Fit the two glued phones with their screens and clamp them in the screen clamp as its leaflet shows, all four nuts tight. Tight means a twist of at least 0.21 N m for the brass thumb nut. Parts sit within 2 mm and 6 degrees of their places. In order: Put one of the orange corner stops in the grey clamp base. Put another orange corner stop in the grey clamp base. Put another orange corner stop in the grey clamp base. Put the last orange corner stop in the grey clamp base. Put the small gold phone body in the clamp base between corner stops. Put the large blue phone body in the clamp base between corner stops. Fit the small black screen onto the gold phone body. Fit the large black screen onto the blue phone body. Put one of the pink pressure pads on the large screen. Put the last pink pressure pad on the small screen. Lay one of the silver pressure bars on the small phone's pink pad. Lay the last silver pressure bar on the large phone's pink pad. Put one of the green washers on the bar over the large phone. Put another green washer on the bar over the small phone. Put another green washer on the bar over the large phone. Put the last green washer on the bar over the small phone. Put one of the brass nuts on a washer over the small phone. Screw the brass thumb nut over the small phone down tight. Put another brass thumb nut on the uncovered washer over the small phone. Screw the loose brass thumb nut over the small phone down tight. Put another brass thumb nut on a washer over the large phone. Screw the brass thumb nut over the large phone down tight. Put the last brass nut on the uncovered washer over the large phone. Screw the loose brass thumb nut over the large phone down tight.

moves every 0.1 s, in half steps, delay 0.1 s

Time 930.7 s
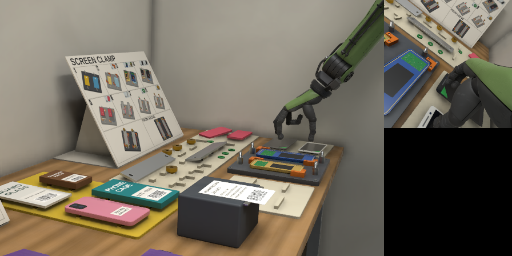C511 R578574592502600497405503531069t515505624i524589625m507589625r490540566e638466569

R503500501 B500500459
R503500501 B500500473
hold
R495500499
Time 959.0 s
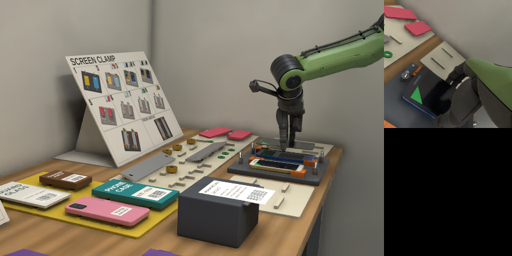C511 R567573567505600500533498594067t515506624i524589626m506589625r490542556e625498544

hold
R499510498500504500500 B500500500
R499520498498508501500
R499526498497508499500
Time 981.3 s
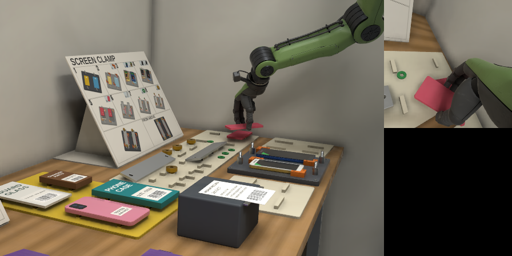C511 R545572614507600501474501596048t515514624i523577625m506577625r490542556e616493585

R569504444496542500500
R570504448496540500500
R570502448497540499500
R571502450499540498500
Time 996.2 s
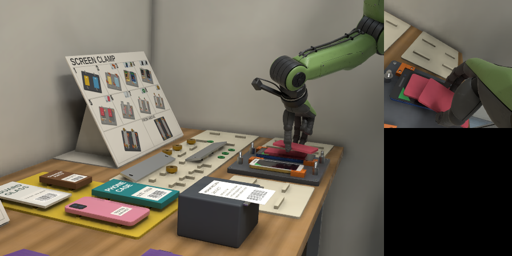C511 R570573559501600504558496581048t515513624i524575625m507576625r490542556e618500563

Rt501510500i499496500r500501499 B500500502
B500500511
B500500528
B500500547
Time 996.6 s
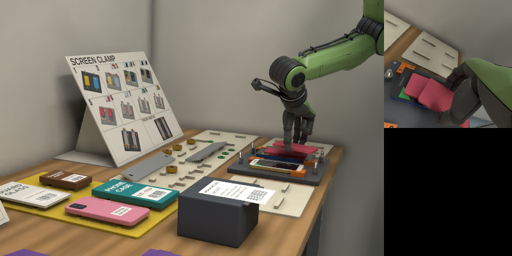C511 R570573559501600504557496582048t515513625i524575625m507575625r490543556e618500563

R498500498 B500500559
B500500564
B500500560
B500500549
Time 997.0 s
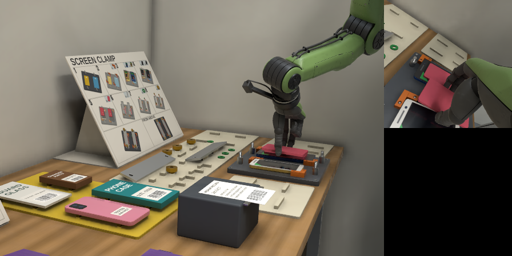C511 R560573548500600504544497590048t515513625i524575625m507576625r490543555e607500559

B500500531
hold
R502500502
hold
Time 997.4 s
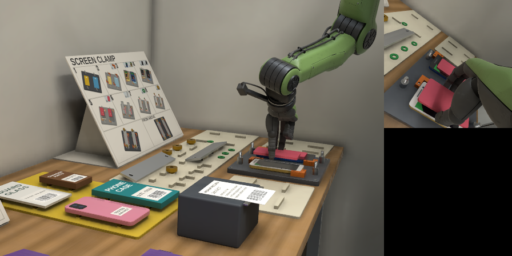C511 R555573540500600504535496594048t515513625i524575625m507576625r490543555e600500556

hold
hold
hold
R500510500
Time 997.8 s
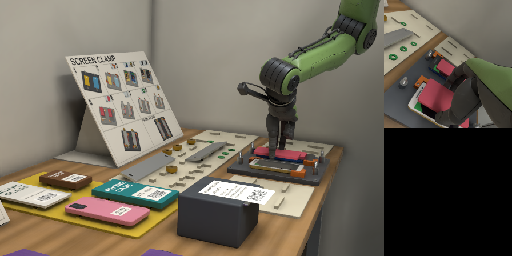C511 R555573541500600504535496593048t515513625i524575625m507576625r490543555e601500557

R502522502498502498500
R502524500
R500520500
R500514500
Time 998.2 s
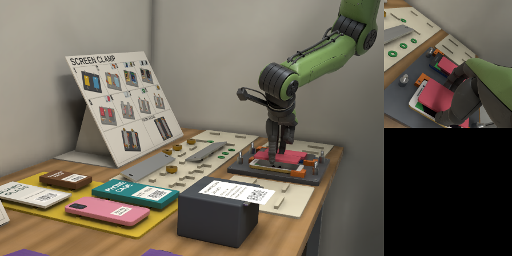C511 R556576541501600503536497593048t515513625i524575625m507576625r490543555e600501555

R502512500
hold
hold
hold
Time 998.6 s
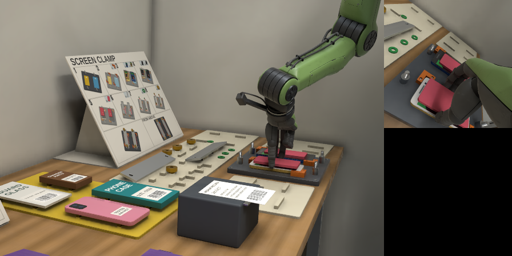C511 R556579541501600503536497593048t516513625i524576625m507576625r490543555e600502555

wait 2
Rt499507499m499496499
Rt500502500i500499500m500499500
Rt500499500i500501500m500501500
R498500502t500498500i500502500m501502500
Rt500497500i500504500m500503500
Rt500495500i500504500m500504500
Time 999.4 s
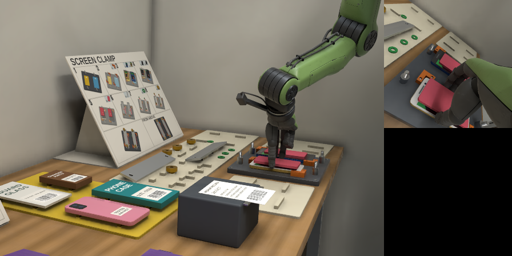C511 R556579541501600503536497593050t515512625i524577625m507577625r490543555e600502555

Rt500495500i500506500m500506500r500498504
Rm500505500r500497506
R500500500r500498508
Rt500501500
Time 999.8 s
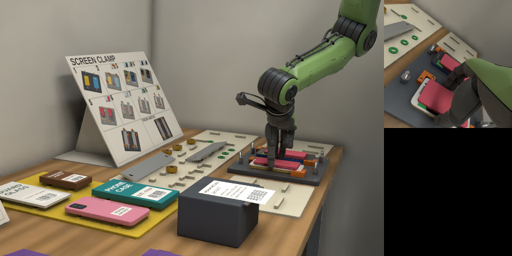C511 R555579541501600503536497593061t515507625i524583625m507583625r490541559e600502555

Rt500503500r500500504
Rr500500503
hold
hold
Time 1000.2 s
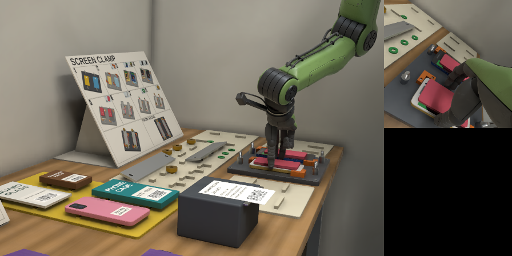C511 R555579541501600503536497593060t515509625i524584625m507584625r490541566e600502555

R498500494500502500500
R496500490
R496500490500500498500
R496500494
R498500494
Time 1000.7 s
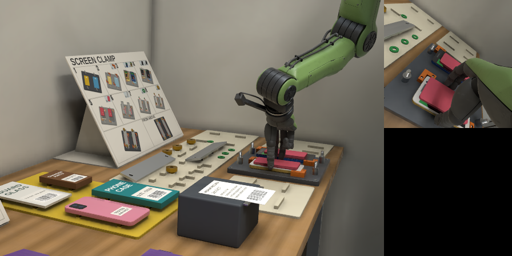C511 R555579540501600503537497593059t515509625i524584625m507584625r490541566e600502553

R498500496500500500500
hold
hold
R502498502
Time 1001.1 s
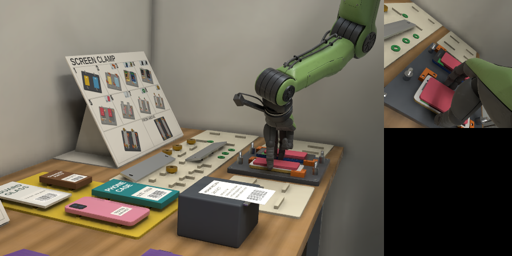C511 R555579539502600503537497593059t515509625i524584625m507584625r490541566e599503553

R504498504
hold
hold
hold
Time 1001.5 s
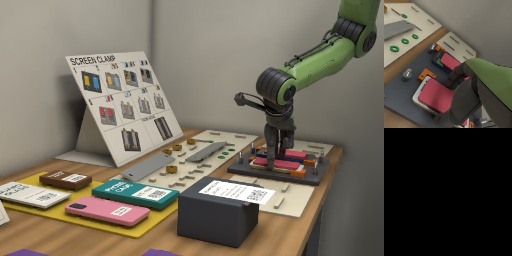C511 R555578540502600503537497593059t515509625i524584625m507584625r490541566e599502553

R502500504500500502500
R504500506
R506500506
R504500504
R504500504
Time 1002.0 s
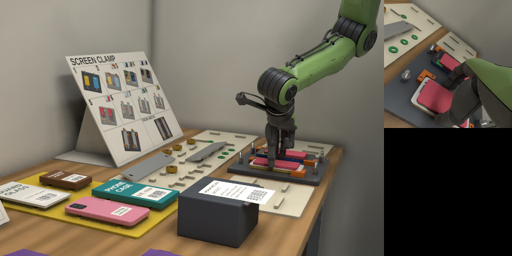C511 R556579541501600503537497593059t515509625i524584625m507584625r490541566e600502554

hold
hold
hold
R498500498
R498498496
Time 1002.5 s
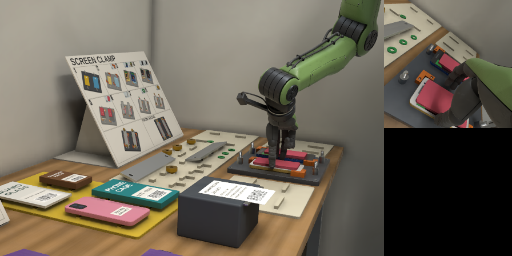C511 R556579541501600503537497593059t515509625i524584625m507584625r490541566e601501555

hold
hold
R500500498
hold
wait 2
